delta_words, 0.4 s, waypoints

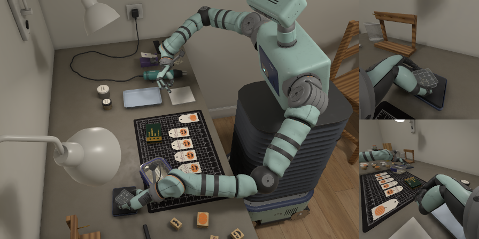R -45 968 1104, 41 68 -61, -76 -11 -64, 0, tips 18 37 68, 14 40 105, 5 36 62. L -186 1028 605, -63 65 44, 57 0 82, 35, tips 13 -6 105, 13 -70 105, 5 -38 53. Camera 1055, 0 72 69, 100 0 0

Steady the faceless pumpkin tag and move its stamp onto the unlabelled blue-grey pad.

R right 0t500501500i500500500m500500500 L right 17 up 37 near 7 open 25t500517499i500481498m500501508
